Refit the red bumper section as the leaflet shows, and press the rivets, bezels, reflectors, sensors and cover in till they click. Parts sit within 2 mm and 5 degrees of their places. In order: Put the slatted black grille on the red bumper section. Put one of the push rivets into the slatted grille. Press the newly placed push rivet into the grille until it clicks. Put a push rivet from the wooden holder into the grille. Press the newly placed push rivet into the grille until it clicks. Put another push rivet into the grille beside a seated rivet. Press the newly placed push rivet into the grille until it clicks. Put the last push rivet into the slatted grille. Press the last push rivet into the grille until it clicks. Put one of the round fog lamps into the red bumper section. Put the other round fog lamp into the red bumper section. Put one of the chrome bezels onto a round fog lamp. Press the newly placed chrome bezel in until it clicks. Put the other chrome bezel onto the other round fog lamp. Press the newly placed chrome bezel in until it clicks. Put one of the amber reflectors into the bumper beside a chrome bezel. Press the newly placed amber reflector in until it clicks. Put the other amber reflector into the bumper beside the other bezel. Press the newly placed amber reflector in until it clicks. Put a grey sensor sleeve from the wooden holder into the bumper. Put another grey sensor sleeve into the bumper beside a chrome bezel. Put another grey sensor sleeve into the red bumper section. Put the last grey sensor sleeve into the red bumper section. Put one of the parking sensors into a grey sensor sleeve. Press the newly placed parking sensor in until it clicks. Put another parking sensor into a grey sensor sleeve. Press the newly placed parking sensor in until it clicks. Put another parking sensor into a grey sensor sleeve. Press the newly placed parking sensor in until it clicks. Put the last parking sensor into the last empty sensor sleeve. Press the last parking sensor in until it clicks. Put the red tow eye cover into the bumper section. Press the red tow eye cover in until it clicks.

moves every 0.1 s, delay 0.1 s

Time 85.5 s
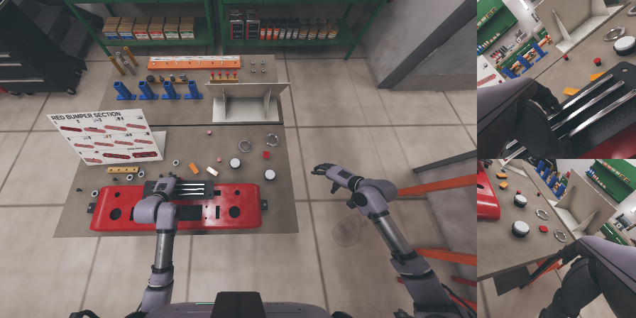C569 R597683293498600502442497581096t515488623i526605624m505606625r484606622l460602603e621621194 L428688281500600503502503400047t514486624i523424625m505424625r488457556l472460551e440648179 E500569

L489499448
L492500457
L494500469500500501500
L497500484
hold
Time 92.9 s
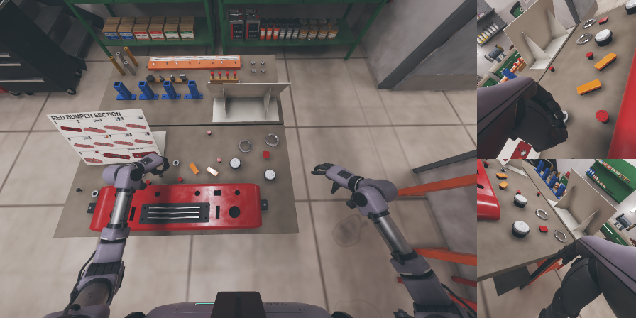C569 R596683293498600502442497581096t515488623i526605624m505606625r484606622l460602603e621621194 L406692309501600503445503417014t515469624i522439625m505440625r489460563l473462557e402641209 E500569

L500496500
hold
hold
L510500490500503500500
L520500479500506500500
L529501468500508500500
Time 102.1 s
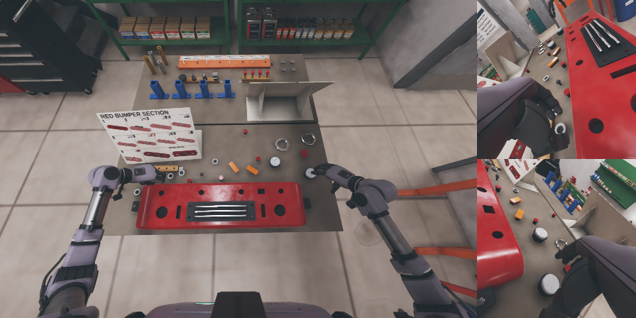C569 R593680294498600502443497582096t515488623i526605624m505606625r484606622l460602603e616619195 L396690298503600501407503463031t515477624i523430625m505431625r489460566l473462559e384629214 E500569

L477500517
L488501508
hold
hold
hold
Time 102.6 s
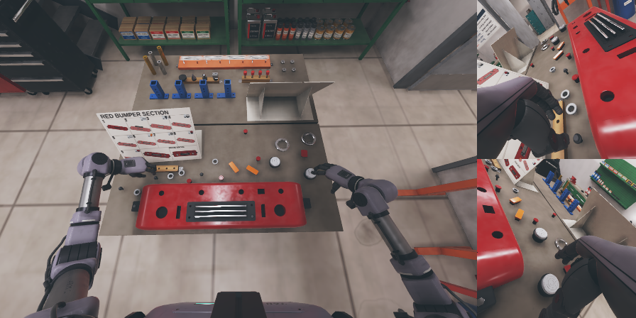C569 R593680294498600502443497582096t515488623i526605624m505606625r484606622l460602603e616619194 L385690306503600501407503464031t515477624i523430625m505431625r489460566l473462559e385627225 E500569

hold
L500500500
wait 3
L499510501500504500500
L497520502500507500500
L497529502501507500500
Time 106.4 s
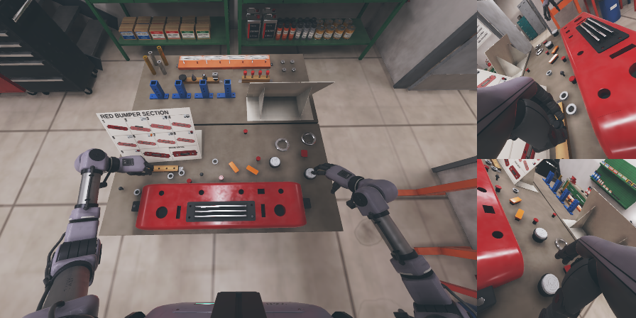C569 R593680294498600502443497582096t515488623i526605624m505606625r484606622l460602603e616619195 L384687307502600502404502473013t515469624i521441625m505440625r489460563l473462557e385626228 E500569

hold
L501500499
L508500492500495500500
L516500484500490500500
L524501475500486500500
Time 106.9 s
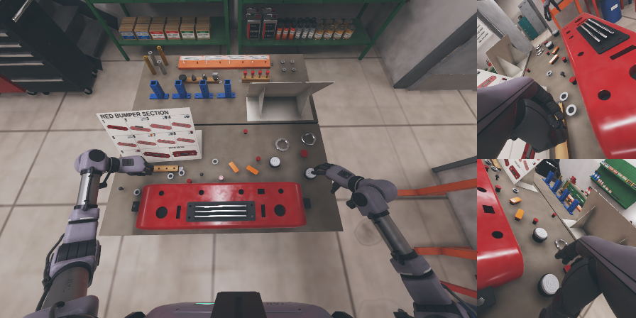C569 R593680294498600502443497582096t515488623i526605624m505606625r484606622l460602603e616619194 L385687306502600502404502471013t515469624i521441625m505440625r489460563l473462557e384626225 E500569

L529501472500484499500
L532500470500482499500
L534500469500482499500
L533500469501482499500
L533500469501482499500
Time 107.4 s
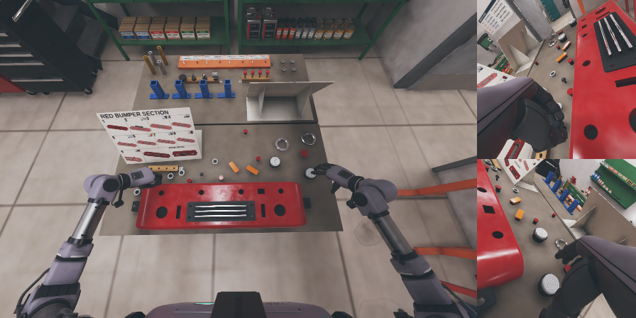C569 R593680294498600502443497582096t515488623i526605624m505606625r484606622l460602603e616619195 L400687292501600501417502445013t515469624i521441625m505440625r489460563l473462557e378624201 E500569

L532500470501482499500
L533500470500482499500
L533500470500482500500
L533500470500482500500
L533501469501482500500
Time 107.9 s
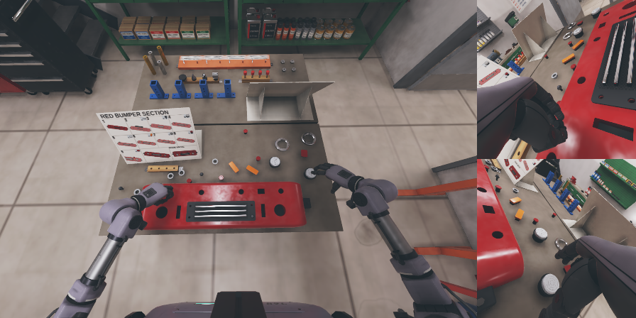C569 R593680294498600502443497582096t515488623i526605624m505606625r484606622l460602603e616619195 L416687276502600503438503421013t515469624i521441625m505440625r489460563l473462557e388626178 E500569

L532501470501482500500
L531500470500482500500
L530500472500483500500
L524500478500487500500
L518500483500490500500
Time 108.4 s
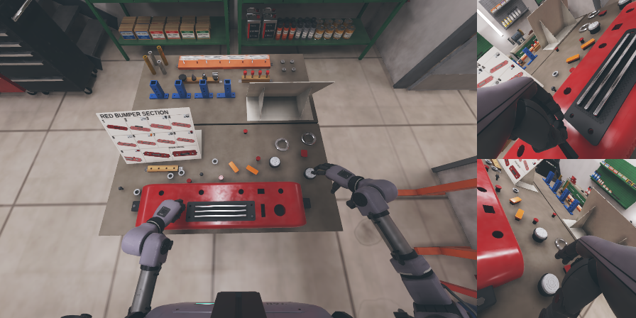C569 R593680294498600502443497582096t515488623i526605624m505606625r484606622l460602603e616619195 L432687261501600504466505406013t515469624i521441625m505440625r489460563l473462557e429633156 E500569

L509500492
L503500497499498500500
hold
hold
L501511500
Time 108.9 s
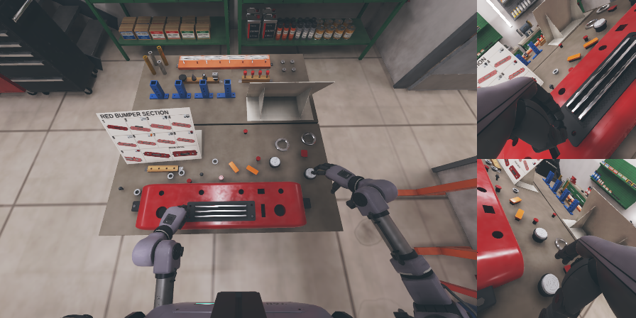C569 R593680294498600502443497582096t515488623i526605624m505606625r484606622l460602603e616619195 L437687256500600504476504403013t515469624i521441625m505440625r489460563l473462557e446631153 E500569

L501521500499500500500
L500523500
L500517500
L500514500
L500512500t501498500i500502500l500500499
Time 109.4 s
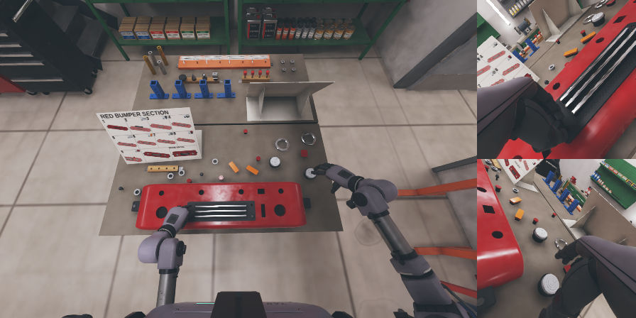C569 R593680294498600502443497582096t515488623i526605624m505606625r484606622l460602603e616619195 L437695256500600503475503403013t515469624i521441625m505440625r489460563l473462557e445632154 E500569

L500507500t500499500i500501500m500501500l500500499
Lt500501500i500499500m500499500l500500501
Ll500500501
L500498500t500501500i500499500m500499500
L499492500t500501500i500499500m500498500
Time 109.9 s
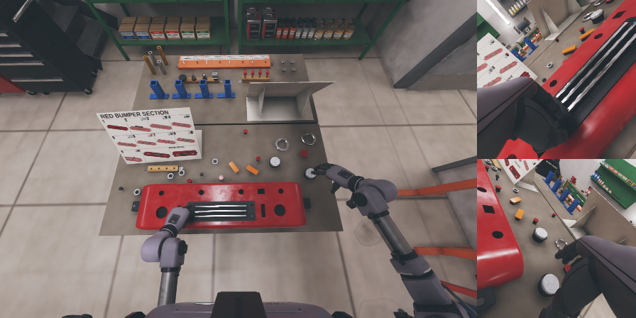C569 R593680294498600502443497582096t515488623i526605624m505606625r484606622l460602603e616619195 L438698256500600503476503403016t515470624i522440626m505440625r489460563l473463557e445632155 E500569

L499487499t500497500i500502500m500502500r500500503l500500502
L499490499t500494500m500504500
L500495499
Lt500497499i500502499m500501499
Lt500498499i500504499m500501499r500500499l500500499
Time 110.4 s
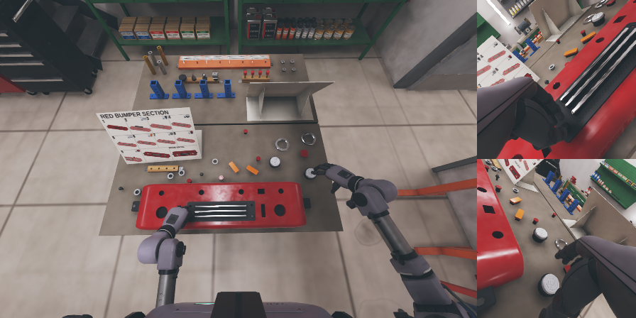C569 R593680294498600502443497582096t515488623i526605624m505606625r484606622l460602603e616619195 L437694256500600503476503403009t515466624i521442626m505442625r489460566l473463559e445631154 E500569

L500503500t500498500i500504500m500503500r500500501l500500501
L500506500t500497501i500504501r500500501l500500501
L500509500i500504500m500504500
L500511500t500495500m500504500
L500508500m500504501
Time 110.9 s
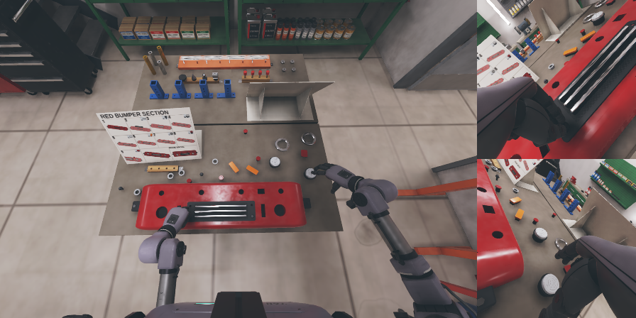C569 R593680294498600502443497582096t515488623i526605624m505606625r484606622l460602603e616619195 L437696256500600503476503403001t515463625i521447626m505446625r489460566l473462560e445632154 E500569

Lt500496499i500502500m500499500r500500499l500500499
Li500502499r500500497l500500498
hold
L499503499t501497499r500500498l500500498
L500493501t501501499i500497500m500496500l500500499
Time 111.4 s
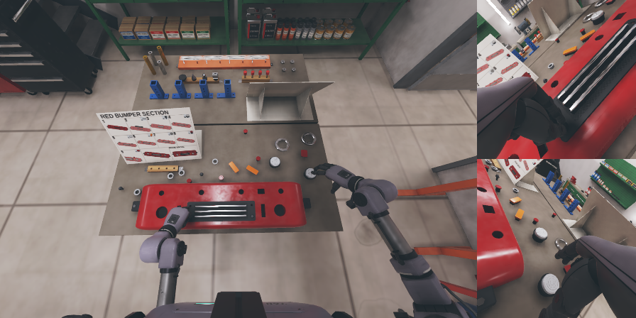C569 R593680294498600502443497582096t515488623i526605624m505606625r484606622l460602603e616619195 L437697256501600503476503403000t515462625i521448625m505446625r489460564l473462558e445632155 E500569

L501482505500501500500t500508500i501489501m500489501r500500502l500500501
L503480521500505500500t500514500i502484500m500485500l500500502
L505487537500509500500t500512500i501486500r500500502
L507494549500511500500m500494500r500500501
L507497550500511500500
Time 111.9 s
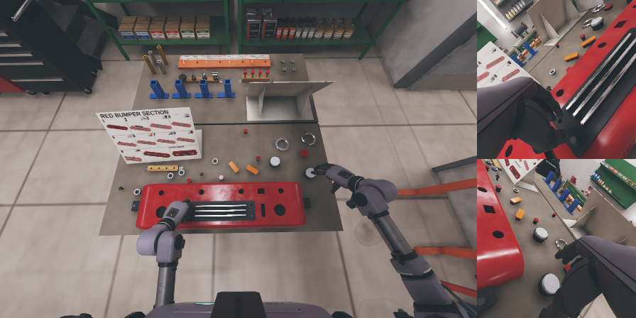C569 R593680294498600502443497582096t515488623i526605624m505606625r484606622l460602603e616619195 L438690264501600503469503405026t515473624i522433625m505432625r489460565l473462559e444636161 E500569

L507499549500511500500
L507499550500511500500
L508499549500511500500
L508499549500511500500
L507500548500511500500
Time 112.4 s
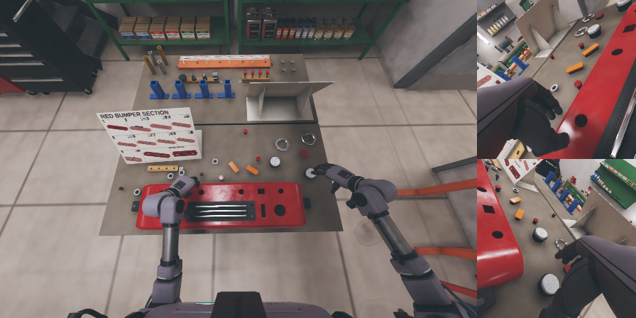C569 R593680294499600502443497582096t515488623i526605624m505606625r484606622l460602603e616619194 L442690289501600503451503413031t515476624i523430625m505430625r489460566l473462559e441648189 E500569

L506499545500510500500
L505499536500508500500
L504499526501506500500
L502500514
L501500505500501500500
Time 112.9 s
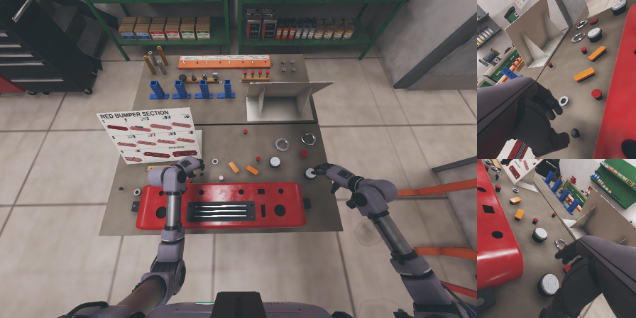C569 R593680294499600502443497582096t515488623i526605624m505606625r484606622l460602603e616619194 L445689310501600502438502422031t515476624i523430625m505430625r489460566l473462559e440649213 E500569

hold
hold
L500511499
L500523499
L500531499500500499500
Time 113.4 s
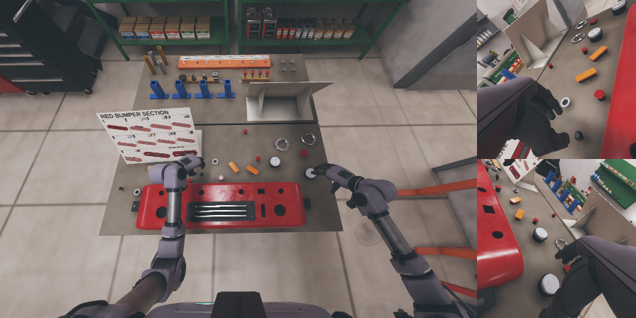C569 R593680294498600502443497582096t515488623i526605624m505606625r484606622l460602603e616619195 L446691311501600502437503423031t515476624i523430625m505430625r489460566l473462559e440649214 E500569

L500534500
L499530500
L500522500
L500516500
L500511500
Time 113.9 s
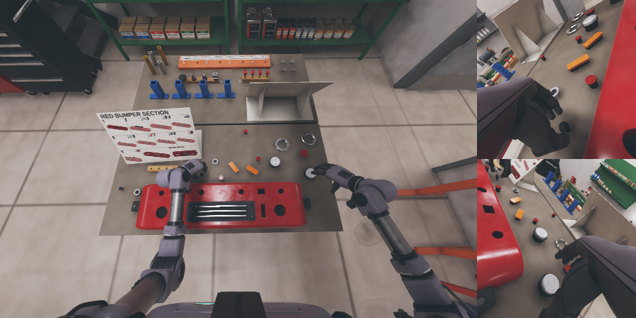C569 R593680294498600502443497582096t515488623i526605624m505606625r484606622l460602603e616619195 L446706311502600502437503423031t515476624i523430625m505430625r489460566l473462559e439649214 E500569

L500506500
L500502500
hold
Lt500498500i500502500m500502500
Lt500495500i500505500m500505500
Li500505500m500505500
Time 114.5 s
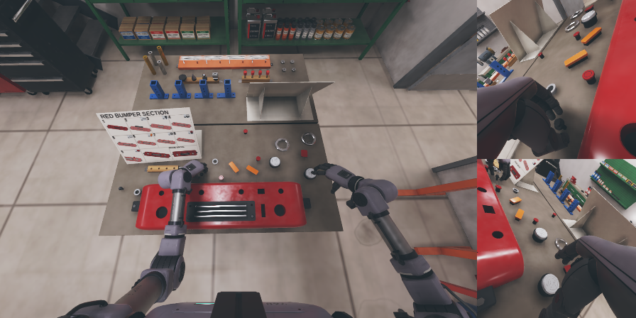C569 R593680294498600502443497582096t515488623i526605624m505606625r484606622l460602603e616619195 L446709311502600502437503423029t515475624i522431625m505431625r489460566l473462559e439649214 E500569

Lt500496500i499505500m500505500
Lt500496500i499505500m500505500
Li499506500m500505500
Lt500497500i499506500m500505500
Lt500501500m500505500
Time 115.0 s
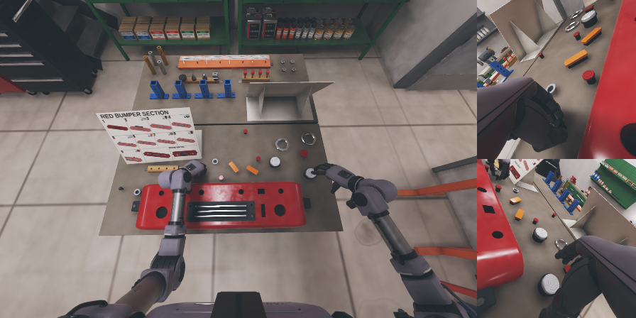C569 R593680294498600502443497582096t515488623i526605624m505606625r484606622l460602603e616619195 L446709311502600502437503423015t515469624i522440626m505440626r489460566l473462559e439649214 E500569

Lt500499499i500502499m500501499
Lt500496499i500502499r500500499l500500499
Lr500500498l500500498
L500494500r500500497
L500486500m500501500
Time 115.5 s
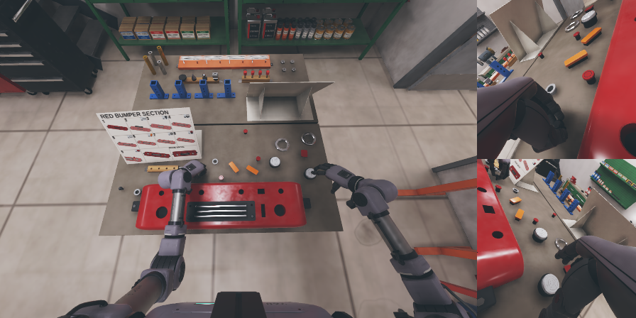C569 R593680294498600502443497582096t515488623i526605624m505606625r484606622l460602603e616619195 L446709311502600502437503423014t515469624i521441626m505440625r489460564l473462558e439649214 E500569

L500477500
L500471500
L500466500
L500465500
L500469500
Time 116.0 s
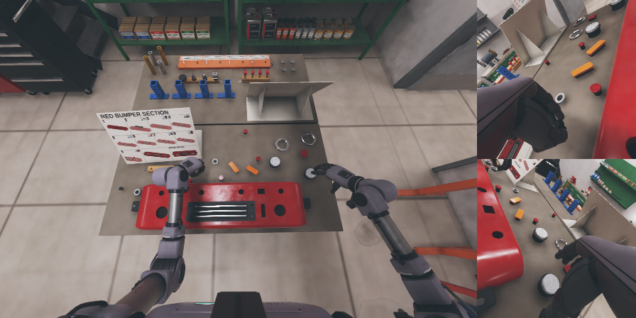C569 R593680294498600502443497582096t515488623i526605624m505606625r484606622l460602603e616619195 L446695311502600503437503422014t515469624i521441626m505440625r489460563l473462557e439649213 E500569

L500478500
L500489500
hold
hold
hold
L497500487
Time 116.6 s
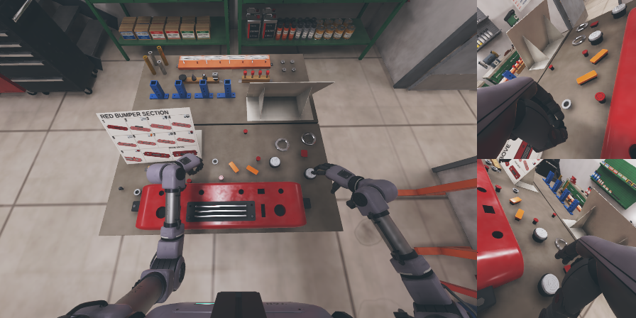C569 R593680294498600502443497582096t515488623i526605624m505606625r484606622l460602603e616619195 L446687311502600502437503423014t515469624i521441626m505440625r489460563l473462557e439649214 E500569

L495500473
L492501459
L491501454
L490500450
L490501448
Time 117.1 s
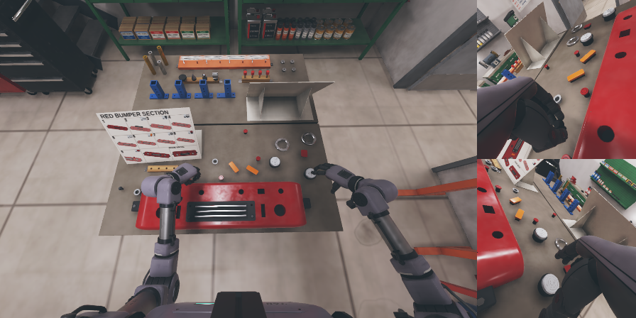C569 R593680294498600502443497582096t515488623i526605624m505606625r484606622l460602603e616619195 L443687297502600502437503422014t515469624i521441626m505440625r489460563l473462557e435649199 E500569

L491501450
L491500453
L493500463
L495500473
L498500486
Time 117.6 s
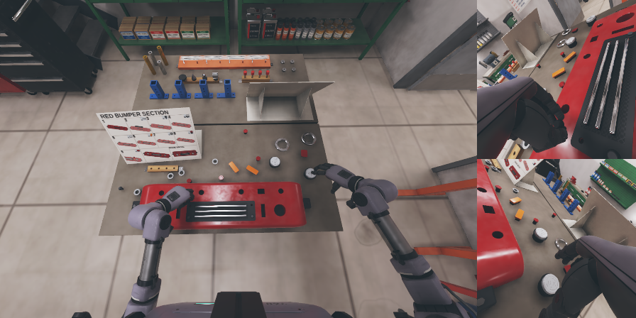C569 R593680294498600502443497582096t515488623i526605624m505606625r484606622l460602603e616619195 L438687272502600502437503423014t515469624i521441626m505440625r489460563l473462557e424641174 E500569

hold
hold
Lt502497499l500499499
L500502500500500501500
L499511500
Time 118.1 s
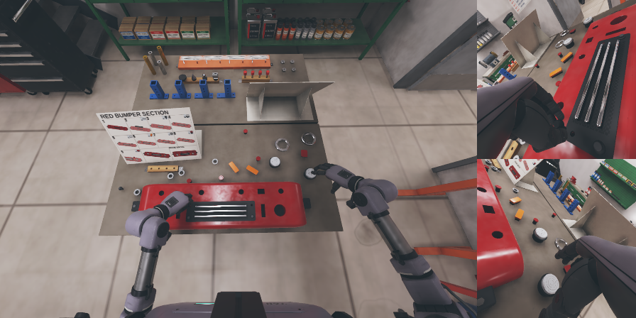C569 R593680294498600502443497582096t515488623i526605624m505606625r484606622l460602603e616619195 L438687269502600502437503423014t515469624i521441626m505440625r489460563l473462557e422639170 E500569

L500520501
L500521501
L500516500
L500513500t499497500
L500512500t499498500i500501500
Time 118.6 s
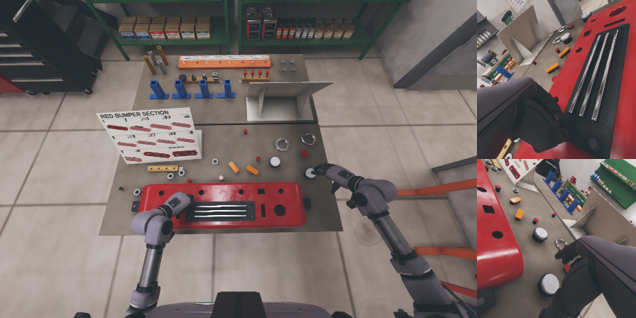C569 R593680294498600502443497582096t515488623i526605624m505606625r484606622l460602603e616619194 L437695269501600502437503423013t516469624i521441626m505441625r489460563l473462557e425640171 E500569

L500507500t500499500
Lt501500500i500499500m500499500
L500500500t501501500
L500499500i500499500m500499500
L499493500t500502500i500499500m500499500
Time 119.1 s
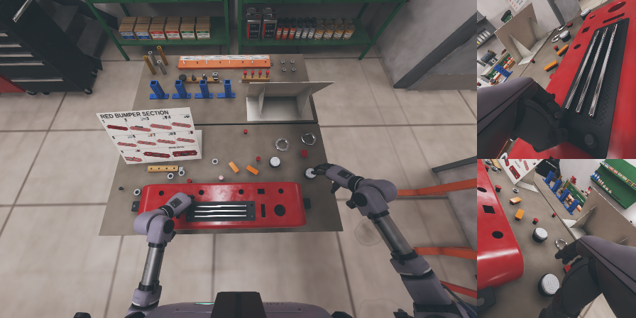C569 R593680294498600502443497582096t515488623i526605624m505606625r484606622l460602603e616619195 L437698269501600502437503423015t516470624i522440626m505440625r489460563l473462557e426641171 E500569

L498487499t499497500i500503500m500502500r500500503l500501503
L498489499t499494500i500503499m500503500
L499495500
Lt500497499i500502499m500502499
Lt500498499i500503500m500502499r500500499l500500499
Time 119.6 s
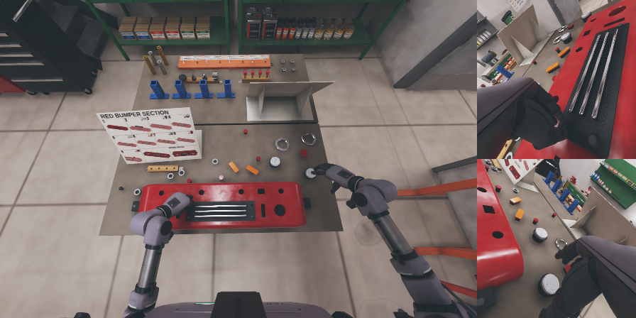C569 R593680294498600502443497582096t515488623i526605624m505606625r484606622l460602603e616619195 L437694269501600502437503422009t515466625i521442625m505442625r489460566l473462559e424640170 E500569

L500502500t500497500i500502500m500503500r500500501l500500501
L500505500i500504501m500504501r500500501l500500501
L500509500t500497500i500504500m500504500
L500512500t500496500i500505500m500505500
Lt500496500m500503500
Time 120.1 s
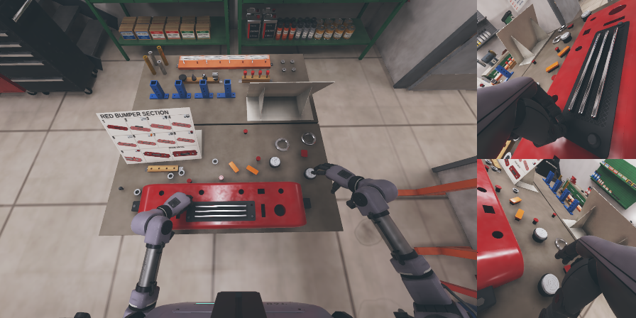C569 R593680294498600502443497582096t515488623i526605624m505606625r484606622l460602603e616619195 L437696269501600502437503423001t515462624i521447626m505447625r489460566l473462560e424640171 E500569

L499506499499500501500t500498499i500502499m500500499r500500499l500500499
Lr500500498l500500498
Lr500500497
L498503498l500500498
L496492499t500501500i500496500m500496501r500500499l500500499
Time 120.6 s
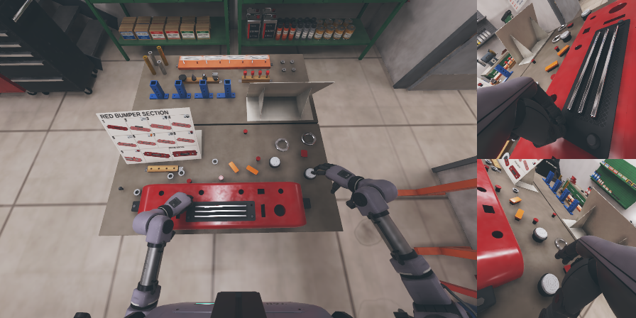C568 R600682292498600502444497583096t515488623i526605624m505606625r484606622l460602603e621621192 L444698269501600502436503423000t515463624i521449625m505448624r489460564l473462558e430642171 E500569

L491480501t500508500i501488500m500488501r500500502l500500501
L474480506500499500500t500513501i502484501m500484501l500500502
L457488510500498500500t500512500i501486500m500487500r500500502
L446496512500497500500t500507500
L445498513500497500500
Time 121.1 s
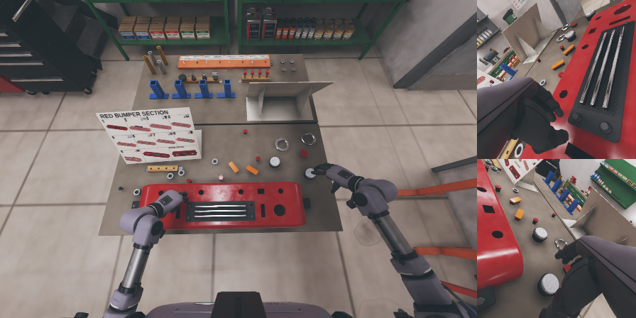C569 R593680294498600502443497582096t515488623i526605624m505606625r484606622l460602603e616619195 L427690271501600502438502422026t515474624i522433626m505432625r489460565l473462559e407635172 E500569

L446499513500497500500
L446499513501497500500
L444500513501497500500
L444500513500497500500
L446500513500497500500
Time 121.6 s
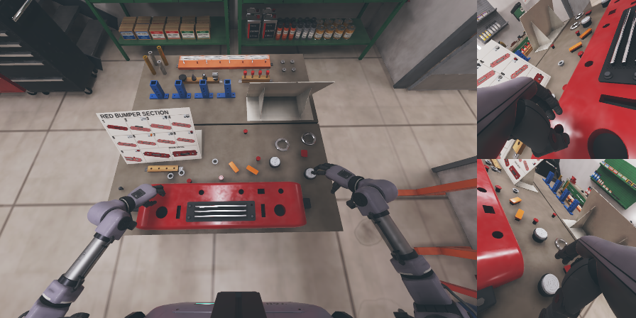C569 R593680294498600502443497582096t515488623i526605624m505606625r484606622l460602603e616619195 L399690278501600502442502419031t515476624i523430625m505430625r489460566l473462559e373613183 E500569

L446500513500497500500
L446500513500497500500
L447499513500497501500
L446499513500497501500
L445500513500497500500
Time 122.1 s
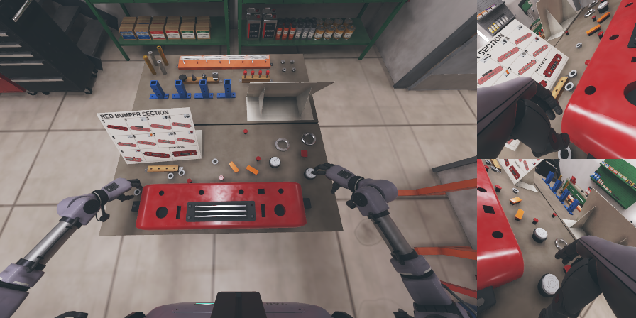C569 R593680294498600502443497582096t515488623i526605624m505606625r484606622l460602603e616619195 L371690285501600502446502416031t515476624i523430625m505430625r489460566l473462559e362600195 E500569

L446500513500497500500
L451500512
L460500509500498501500
L470500507
L484501503
